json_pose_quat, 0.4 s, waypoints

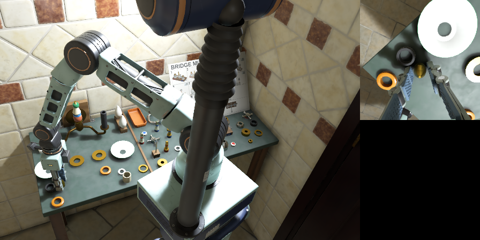R 448 272 25, 0 0 -100, 78 -63 -1, 33. Base. Camera -355 473 1049, 53 -52 -67, -64 -76 9
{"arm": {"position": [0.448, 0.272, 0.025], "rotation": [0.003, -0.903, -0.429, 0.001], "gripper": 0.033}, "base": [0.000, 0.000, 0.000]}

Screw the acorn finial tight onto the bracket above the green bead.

{"arm": {"rotation": [0.004, -0.904, -0.428, 0.001], "gripper": 0.019}}
